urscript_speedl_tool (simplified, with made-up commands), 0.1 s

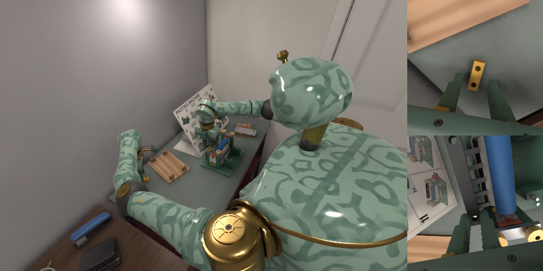R 0 613 712, 1 100 0, 87 -1 -49, 16. L -311 671 586, -1 100 0, 17 0 -99, 37. Base. Camera 1514, -2 61 79, 100 3 0

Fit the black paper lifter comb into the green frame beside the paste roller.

right: speedl(in_tool([-0.002, 0.001, 0.043, 0.00, 0.00, 0.00]), a=5)
right: rq_move(235)
left: speedl(in_tool([0.000, 0.000, 0.000, 0.00, 0.00, 0.00]), a=5)
left: rq_move(169)
set_base([0.000, 0.000, 0.00])
